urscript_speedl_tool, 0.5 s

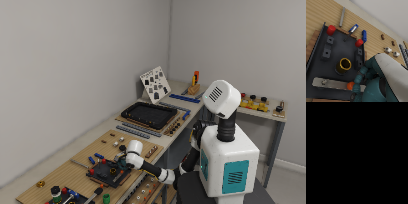R -159 914 1062, 0 100 0, -66 0 75, 0, tips 17 37 107, 19 52 108, 6 43 74, -10 40 66, -21 39 60. Base. Camera 1773, 1 42 91, 100 -2 0

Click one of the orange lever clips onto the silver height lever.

speedl(in_tool([0.000, -0.002, 0.029, 0.00, 0.00, 0.00]), a=5)
rq_move(255)
set_thumb([0.000, 0.006, -0.003])
set_index([0.000, -0.004, -0.003])
set_middle([0.000, 0.000, -0.002])
set_ring([0.000, 0.000, -0.003])
set_little([0.000, 0.000, -0.004])
set_base([0.000, 0.000, 0.000])
